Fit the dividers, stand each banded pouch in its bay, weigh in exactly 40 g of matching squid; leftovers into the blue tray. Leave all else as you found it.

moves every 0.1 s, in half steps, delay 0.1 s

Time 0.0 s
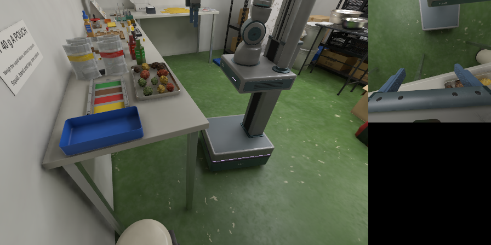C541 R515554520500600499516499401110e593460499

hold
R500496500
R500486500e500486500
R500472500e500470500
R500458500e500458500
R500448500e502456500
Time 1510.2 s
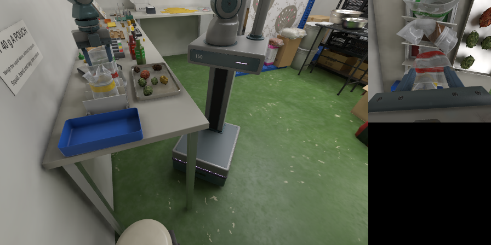C541 R424568404500600500584500555062e474460457

hold
hold
hold
hold
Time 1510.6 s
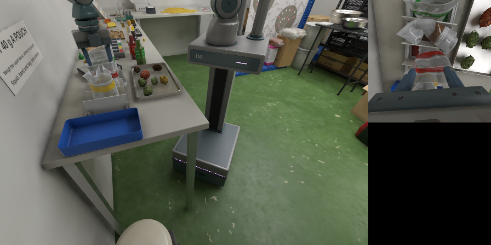C541 R424568404500600500584500555062e474460457

hold
hold
hold
hold
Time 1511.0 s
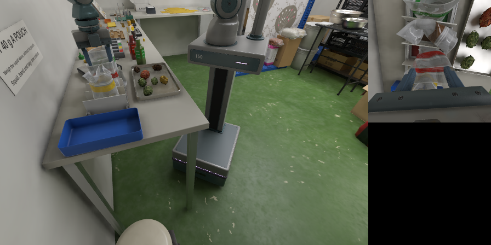C541 R424568404500600500584500555062e474460457

hold
hold
hold
R500500500500500500490
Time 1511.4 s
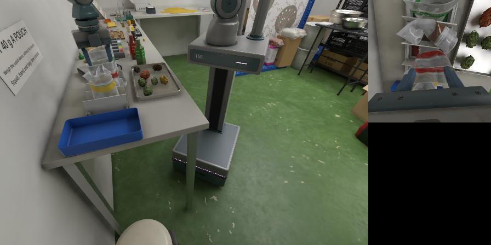C541 R424568404500600500584500555062e474460457

R500500500500500500490
R500500500500500500490
R500500500500500500490
hold
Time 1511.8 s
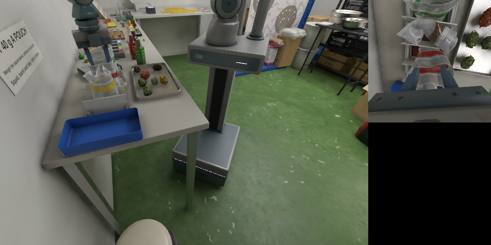C541 R424568404500600500584500555042e474460457

hold
R500488500
R500458500
R495434509500502500500
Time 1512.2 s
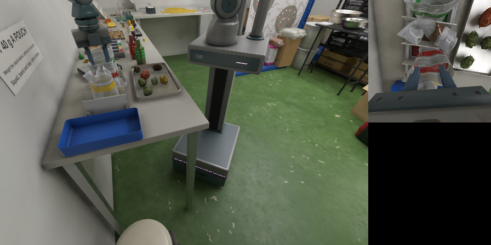C541 R424566404500600500584500555042e474459457

R482432534500508500500
R465450561500516500500
R451474584500522500500
R444492596500524500524
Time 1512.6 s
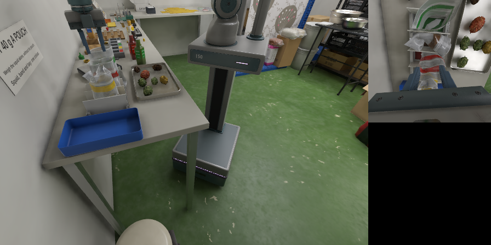C541 R420554412500600500587500548042e478454461

R443500601500524500500e486512548
R441500602500524500500
R442500602500526500500
R443504599500526500500
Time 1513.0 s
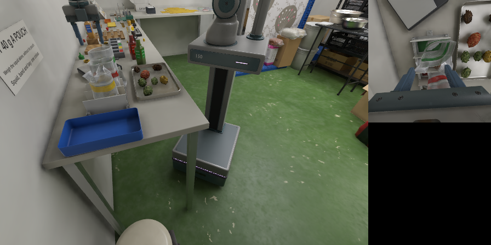C541 R408554432500600500594500533066e476456471

R444510596500526500500
R445524596500524500500
R448542590501522502500
R451560584503520501500
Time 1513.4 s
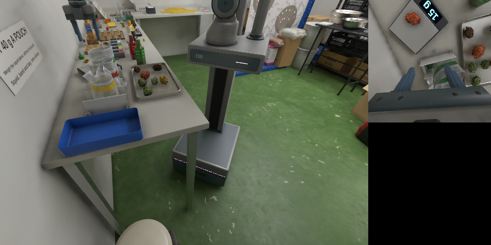C541 R397556449500600499598500517066e472461478

R455570578500520500500
R456574576500518500500
R456576576500518500500
R460572569501518502500
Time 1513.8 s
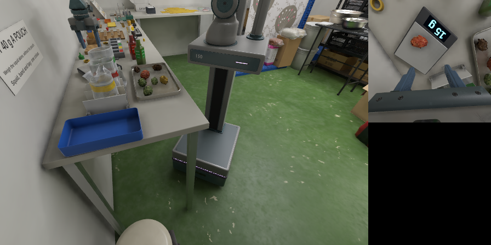C541 R387571468500600500600500502066e465473483

R467562560501516502500
R477544543501510502500
R487522521
R496506506500502500500
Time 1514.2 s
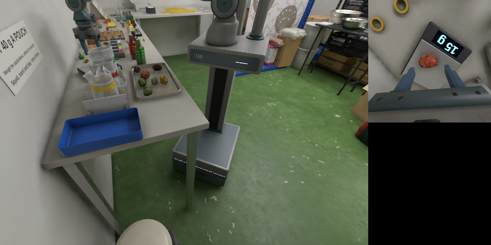C541 R380583478500600500600500492066e460486487

hold
hold
R500524500500496500500
R500546500500494500500
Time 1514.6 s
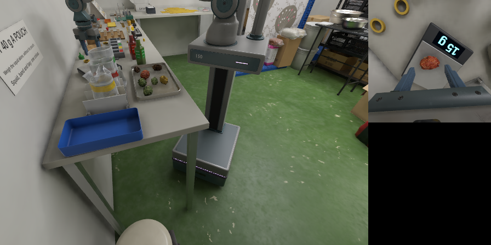C541 R380583479500600500600500492066e459487487

R500562500500492500500
R498552501501494502500
R502534499e494522507
R502512499500498500500
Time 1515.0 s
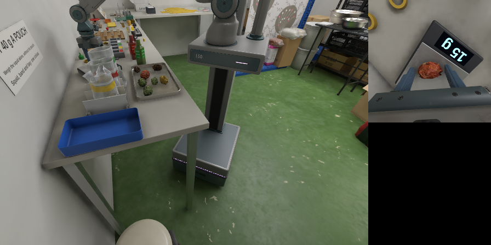C541 R380594479500600500600500497066e457493487

hold
R500498500500500500480
hold
hold
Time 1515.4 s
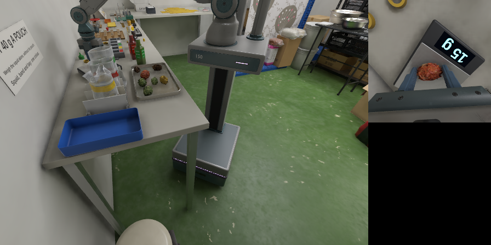C541 R380595479500600500600500497055e457494488

R500500500500500500496
hold
hold
R500500500500500500496
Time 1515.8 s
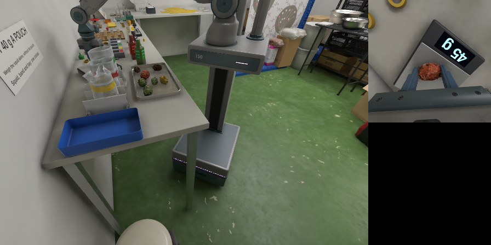C541 R380595479500600500600500497047e457494488

R500500500500500500509
R500500500500500500490
hold
R500500500500500500508
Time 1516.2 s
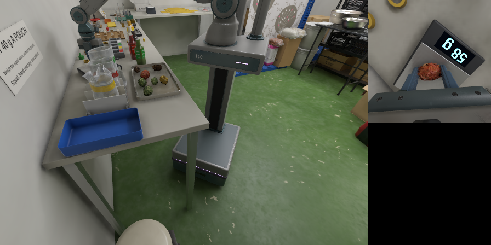C541 R380595479500600500600500497047e457494488

hold
hold
hold
hold
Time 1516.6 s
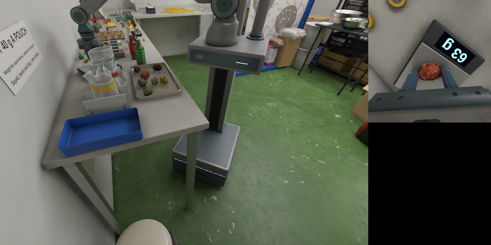C541 R380595479500600500600500497047e457494488

R500468500
R502436495
R513412479500496500500
R526412458500492500500
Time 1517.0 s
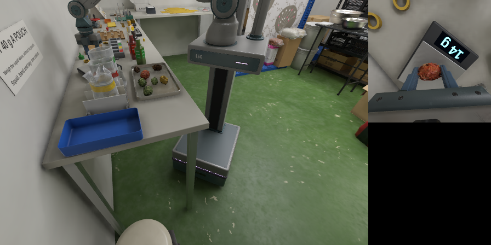C541 R381587478500600500600500497047e458490488

R534416442500486500500
R540422431500484500500
R544426424500484500500
R545428422499484498500
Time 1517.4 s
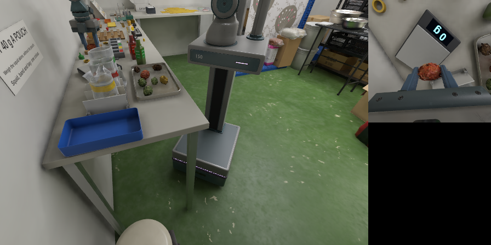C541 R387572468499600500600501505047e464475485

R545430424499484498500
R545436424499484498500
R549450416500484500500
R553466410500482500500
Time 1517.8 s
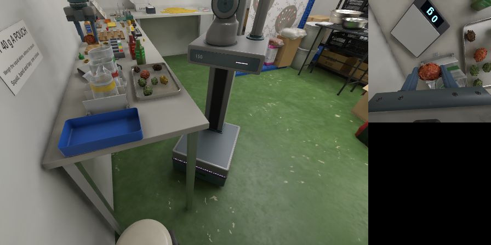C541 R397557451500600500598500518047e472463479

R556482404500480500500e521472469
R556490404500478500500e515480469
R556496404500480500500
R556498402500480500500
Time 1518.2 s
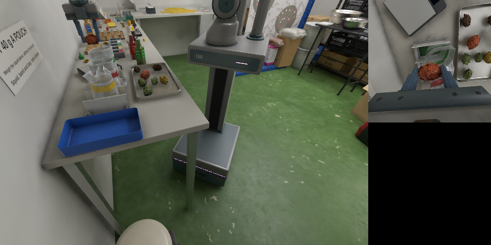C541 R408553431499600500595500532047e476456472

R556500402499480498500
R556498404499480498500
R556498404500480500500
R555498406500480500500
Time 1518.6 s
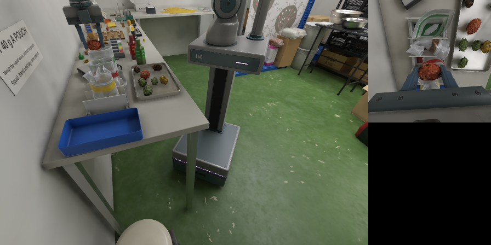C541 R420553412500600500589500545047e479454464

R548498418500482500500
R538498436500486500500
R522500464
hold
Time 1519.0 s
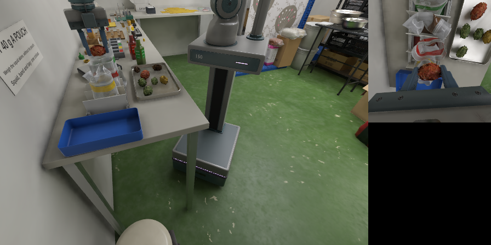C541 R429552396500600500584500555047e481453455

R500500500
hold
R499502503
R486512523
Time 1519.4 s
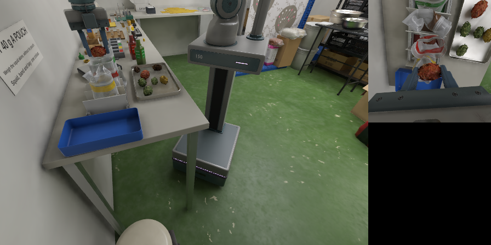C541 R429552396500600500584500555047e481453455

R473526544
R472542547
R479554533
R490562517
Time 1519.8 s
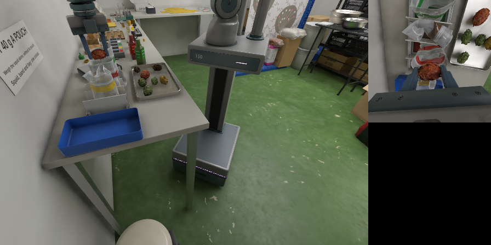C541 R425559403500600500584500555047e478455457

R494566507e471532499
R496564502
R500558500500500500510
R502536499500500500506
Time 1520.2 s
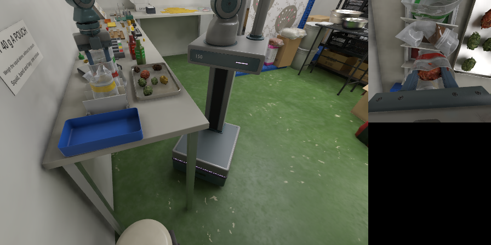C541 R424572405500600500584500555047e473461457

hold
R500500500
hold
hold
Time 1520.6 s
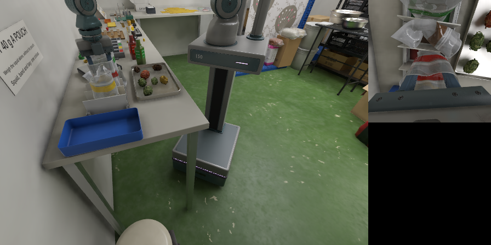C541 R424575405500600500584500555053e471463456

hold
hold
hold
hold
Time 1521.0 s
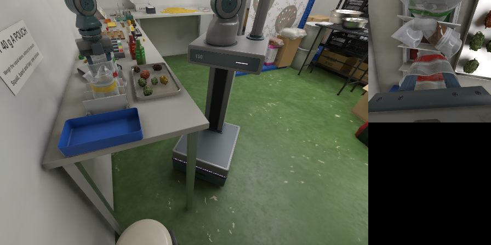C541 R424575405500600500584500555053e471463456

hold
hold
hold
hold
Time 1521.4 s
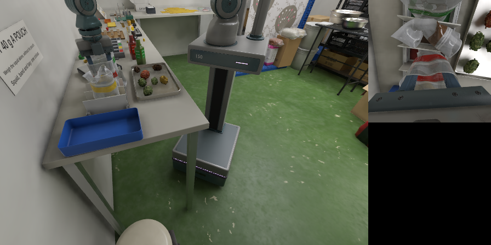C541 R424575405500600500584500555053e471463456

hold
hold
R500500500500500500490
R500500500500500500490
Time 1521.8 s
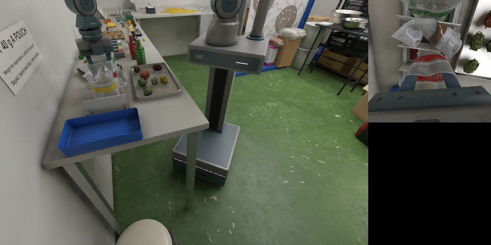C541 R424575405500600500584500555053e471463456

R500500500500500500494
hold
hold
hold
R500490500
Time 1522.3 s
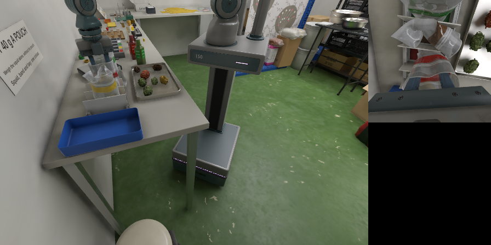C541 R424575405500600500584500555038e471463456

R502462499
R502432499
R504406500
R514406512500502500500
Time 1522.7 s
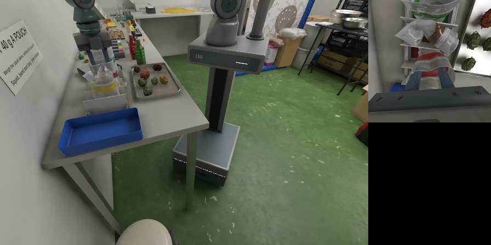C541 R424568404500600500584500555038e474460457

R538434538500510500500
R563472566500518500500
R574494581500524500500
R572510580499524498504
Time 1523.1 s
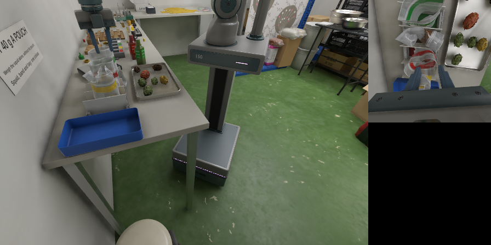C541 R431555411499600500587500549038e485448463

R566536572499522498500e537472530
R556562563500516500500e511492519
R542586547502512499500
R532598534502510499500
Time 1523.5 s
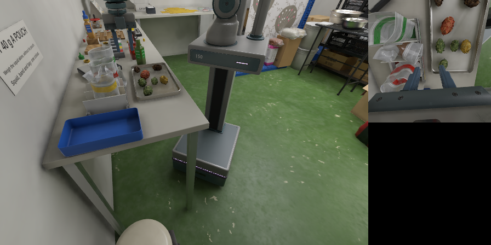C541 R445561426499600500593501535042e493442469

R525606526500508500500
R521602524500506500500
R516588517500504500500
R511564510
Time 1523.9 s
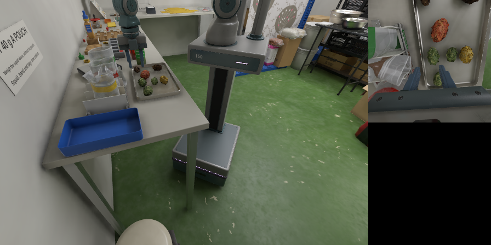C541 R450581433500600500595500530042e484448465

R507534506500502500500
hold
hold
hold
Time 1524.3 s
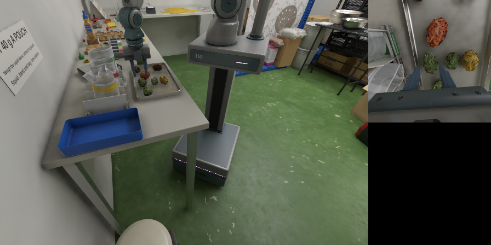C541 R452590434500600500596500528042e480453462

hold
hold
hold
hold
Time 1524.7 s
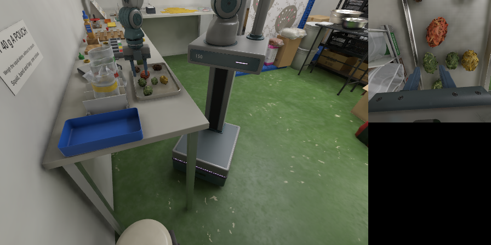C541 R452590434500600500596500528042e480453462

hold
hold
hold
hold
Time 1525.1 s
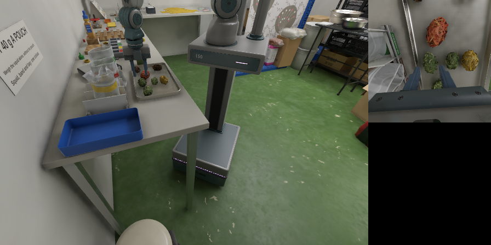C541 R452590434500600500596500528042e480453462

R500524500500496500503
R500550500500492500500
R499562498500492500500
R499554498500492500500
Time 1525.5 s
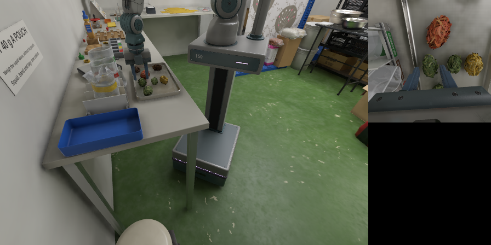C541 R452596434500600500595500531045e477456460

R500534500
hold
hold
R502498499500500500485
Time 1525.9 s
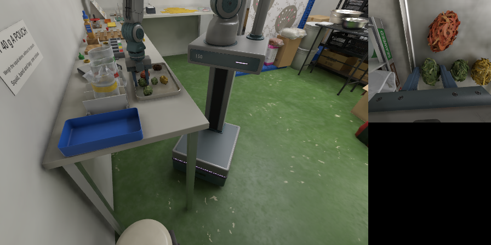C541 R452602434500600500594500534045e473461457

hold
R500500500
hold
R500500500500500500497
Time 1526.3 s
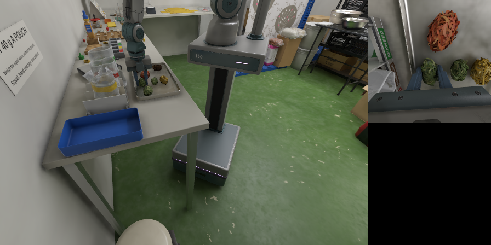C541 R452602434500600500594500534032e473461457

hold
hold
hold
hold
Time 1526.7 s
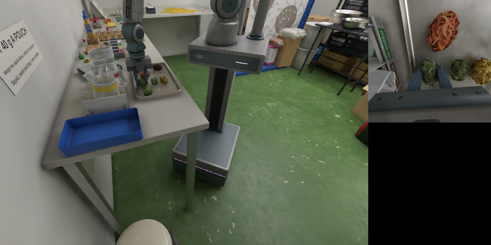C541 R452602434500600500594500534032e473461457

hold
R502468499
R502438504500502500500
R498426520501510502500
